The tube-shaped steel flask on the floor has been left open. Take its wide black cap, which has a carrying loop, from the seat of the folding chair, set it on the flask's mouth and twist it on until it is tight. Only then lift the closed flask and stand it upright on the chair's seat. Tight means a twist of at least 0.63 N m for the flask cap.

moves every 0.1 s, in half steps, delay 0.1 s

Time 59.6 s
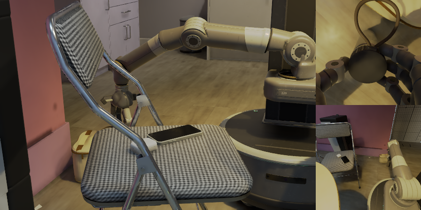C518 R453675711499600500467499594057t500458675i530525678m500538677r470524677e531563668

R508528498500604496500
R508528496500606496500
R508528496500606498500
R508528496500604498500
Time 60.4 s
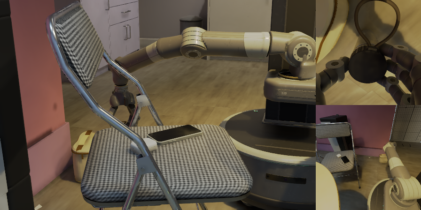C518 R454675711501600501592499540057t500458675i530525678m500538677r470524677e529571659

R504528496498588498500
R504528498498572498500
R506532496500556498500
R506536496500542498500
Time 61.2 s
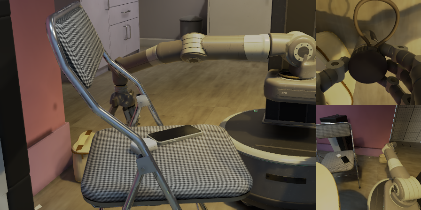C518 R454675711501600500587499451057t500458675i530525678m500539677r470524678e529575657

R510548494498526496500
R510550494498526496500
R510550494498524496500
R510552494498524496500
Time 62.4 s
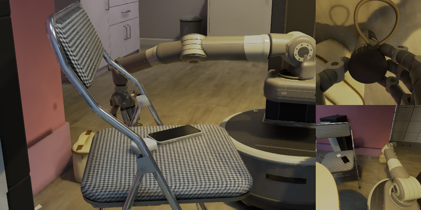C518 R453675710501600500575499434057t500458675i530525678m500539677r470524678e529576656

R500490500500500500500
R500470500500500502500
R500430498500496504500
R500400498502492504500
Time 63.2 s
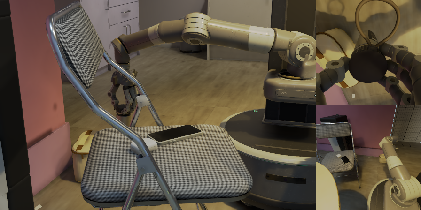C518 R456647707496600500584503445057t500458675i530526678m500539677r470524678e531556647

R535406441504460508500e539406430
R541416432504454508500
R545422426504452508500
R548426422506450508500
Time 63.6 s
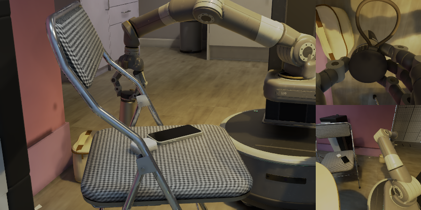C518 R464628694489599500596511475057t500458675i530526678m500539677r470524678e540534632

R548426422508450508500
R548428422508452508500
R547428424508452508500
R548426422508452508500
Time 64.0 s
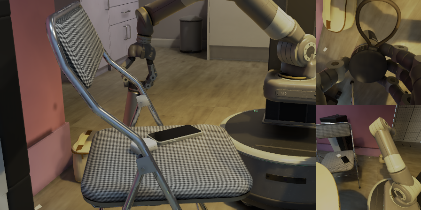C518 R474613677481598500597519512057t500458675i530526678m500539677r470524678e558513621

R546428420510452508500
R546428420510450508500
R546428420510450506500
R544430422510452506500
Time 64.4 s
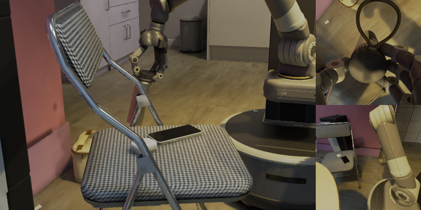C518 R484598659474597499584523549057t500458675i530526678m500539677r470524678e581496618

R542432420510454506500
R542434422510454504500
R539438424510456504500e581462562
R537440426510458504500e570466587
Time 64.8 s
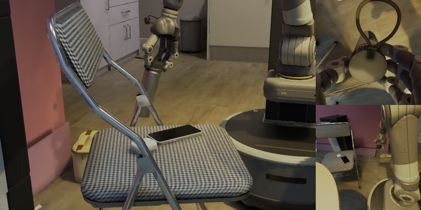C518 R494584642471596497561521577057t500458675i530526678m500539677r470524678e602485624

R537438424510456504500e559476603
R538436420510454504500
R540434416508452504500
R538434414508452504500
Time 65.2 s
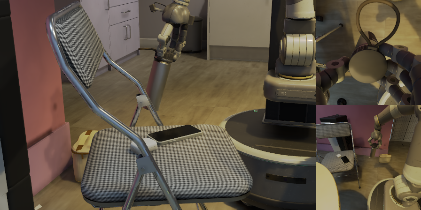C518 R502572625470595494531516594057t500458675i530526678m500539677r470524678e616480645

R536436412508452504500
R536440408508452502500
R536446406510450500500
R534450401510450500500
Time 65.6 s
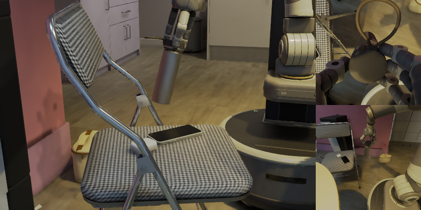C518 R511559605471595490494509599057t500458675i530526678m500539677r470524678e618480657

R533456397510450500500
R531462397510450500500
R531468395512450501500
R529472395512450499500
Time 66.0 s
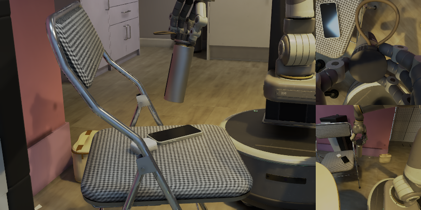C518 R518551583476596488457500590057t500458675i530526678m500539677r470524678e618480647

R527478393512450497500
R523482391512450497500
R521486391510450496500
R521492391510450494500
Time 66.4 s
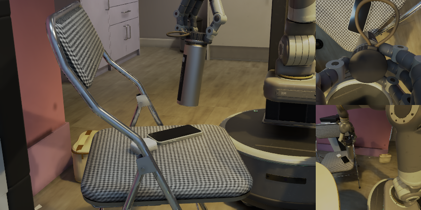C518 R524546558483598490426494567057t500458675i530526678m500539677r470524678e617483625

R519496393510452492500
R517500393510452490500
R514500407508458492500
R511502422506466494500
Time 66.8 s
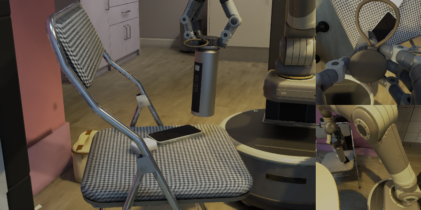C518 R528546537491599494408494538057t500458675i530526678m500539677r470524678e610492603

R508498446502476496500
R504498466500484496500
R501494486500492498500
hold
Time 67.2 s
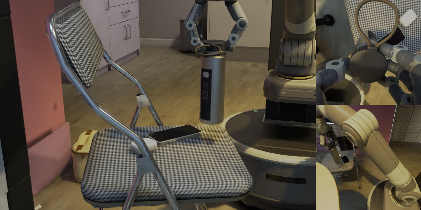C518 R530547524496600497402497518057t500458675i530526678m500539677r470524678e603500593

R500496500
hold
hold
hold
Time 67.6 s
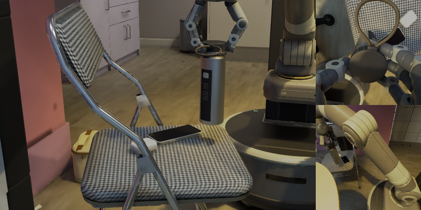C518 R530547523496600497402497518057t500458675i530526678m500539677r470524678e602501592

hold
hold
hold
R494510492
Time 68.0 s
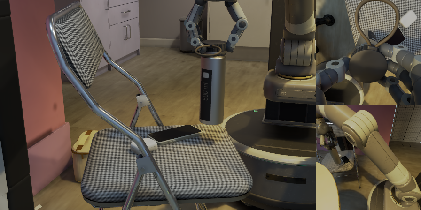C518 R530547524496600497402497518057t500458675i530526678m500539677r470524678e602501592

R487526481
R479542473502500498500
R479546473
R483546479
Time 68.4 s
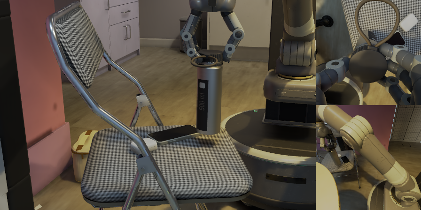C518 R527554519497600498402498518057t500458675i530526678m500539677r470524678e599505589

R491536488
R496522494
R500512498
R502502502
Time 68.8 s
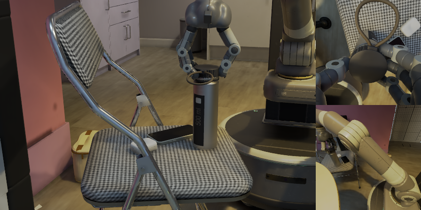C518 R525562517497600498402498518057t500458675i530526678m500539677r470524678e597508586

hold
hold
hold
hold
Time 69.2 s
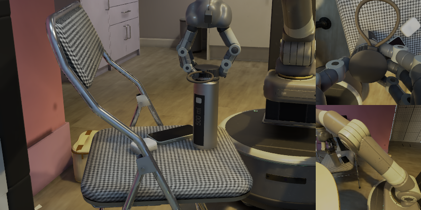C518 R525562517497600497402498518057t500458675i530526678m500539677r470524678e598508586

hold
R500506500500500498500t500515497i500491497m500492499r500492498
Rt500501500i500499500m500499500r500499500
Rt500499500i500501500m500501500r500501500
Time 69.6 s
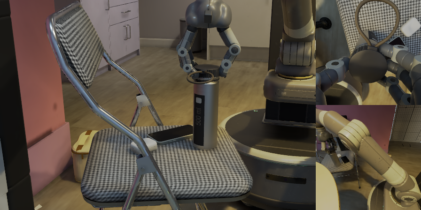C518 R525562517498600497402498518058t500458675i530526678m500539677r470524678e598508586

Rt500498500i500503500m500503500r500503500
Rt500497500i500504500m500504500r500504500
Rt500493500i500511500m500507500r500511500
Rt500484500i500525499m500515500r500530499
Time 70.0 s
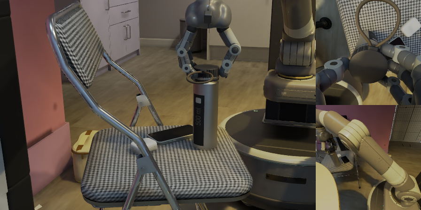C518 R525562517498600497402498518064t500455675i530529678m500543677r470527678e597508586

Rt500486500i500526499r500528499
Rt500492500i500520499m500507500r500519499
Rt500499500i500507500m500500501r500506500
R500492500
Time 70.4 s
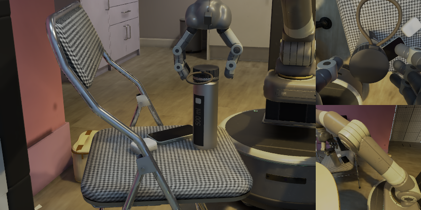C518 R525563517498600497402498518089t500442675i530554678m500555678r470554678e598508586

R500474500498500502500i500498500m500499500r500499500
R502456502496500504500r500499500
R506440508494500506500i500499500
R515438519490500508500
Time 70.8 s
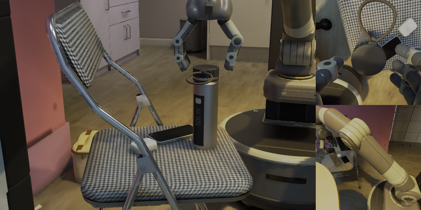C518 R525557517496600496402497518087t500443675i530554678m500554678r470554678e598507587

R527448533488500509500
R536458546485500511500
R540466552485500511500
R542468554485500511500
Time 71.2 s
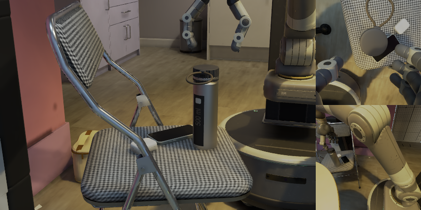C518 R532545525488598485402491518087t500443675i530554678m500554678r470554678e609494600

R538474552485500511500
R532478541488500509500
R521486527494500506500
R511492515498500502500
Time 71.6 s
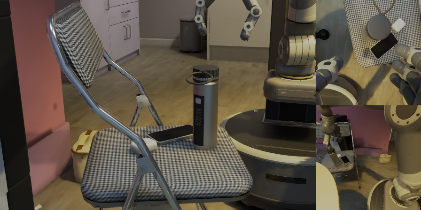C518 R539540535481595474403486520087t500443675i530554678m500554678r470554678e619483623

hold
hold
hold
hold
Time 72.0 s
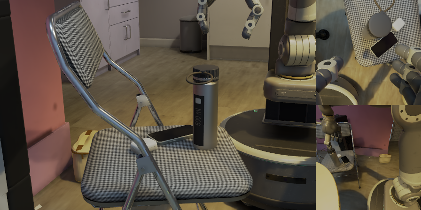C518 R540539536480595474403485520087t500443675i530554678m500554678r470554678e619482627

hold
hold
hold
hold
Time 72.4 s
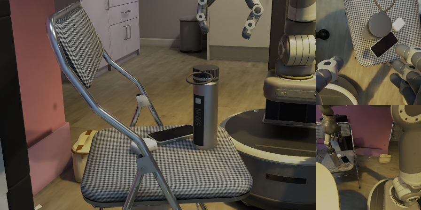C518 R540539536481595474403485520087t500443675i530554678m500554678r470554678e619482627

hold
hold
hold
hold
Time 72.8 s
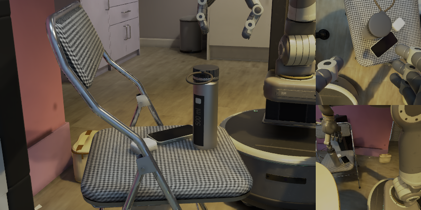C518 R540539536481595474403485520087t500443675i530554678m500554678r470554678e619482627

done
